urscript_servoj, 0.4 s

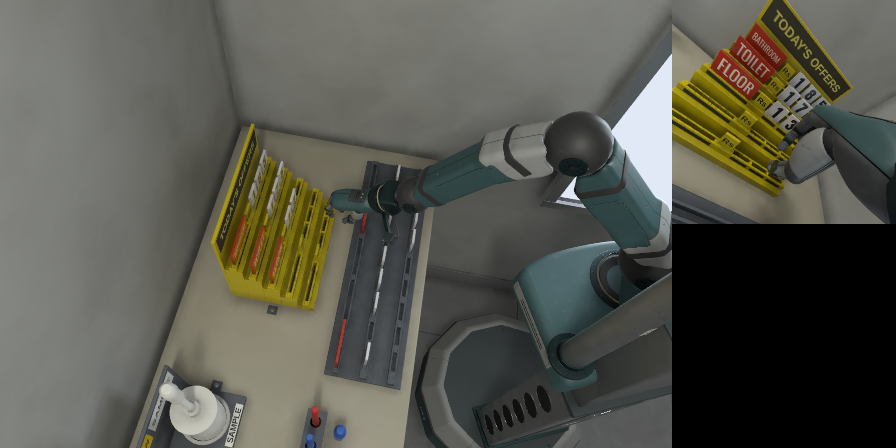R joints -57 39 110 -18 -3, 386 521 124, 14 17 -98, 50 84 22, 10, tips 16 29 124, 15 65 126, 7 43 74. Torso joints 703. Base. Camera -200 691 1245, 45 -13 -88, -22 -98 3
servoj([-0.9900, 0.6810, 1.9153, -0.3215, -0.0485])
rq_move(229)
set_thumb([0.016, 0.029, 0.124])
set_index([0.015, 0.065, 0.126])
set_middle([0.007, 0.043, 0.074])
set_torso([0.703])
set_base([0.000, 0.000, 0.0000])

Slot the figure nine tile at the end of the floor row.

servoj([-1.0104, 0.6079, 2.1723, -0.4207, -0.0765])
rq_move(230)
set_middle([0.006, 0.043, 0.075])
set_base([0.000, 0.000, 0.0002])
